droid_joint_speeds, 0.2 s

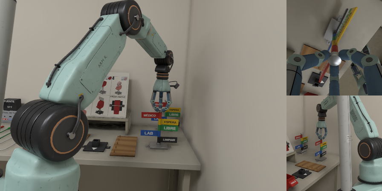R joints -4 24 78 0 67 154, 540 38 203, 0 1 -100, -87 -49 0, 19, tips 0 -17 146, 16 9 146, -15 9 146. Torso joints 221. Base. Camera -239 -379 407, 82 55 -16, 56 -83 4

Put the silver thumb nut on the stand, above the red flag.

[0.00, 0.00, 0.00, 0.00, 0.00, 0.62, 0.97, -0.005, -0.051, 0.021, 0.075, 0.039, 0.050, -0.064, 0.030, 0.036, 0.000, 0.000, 0.000, 0.00]
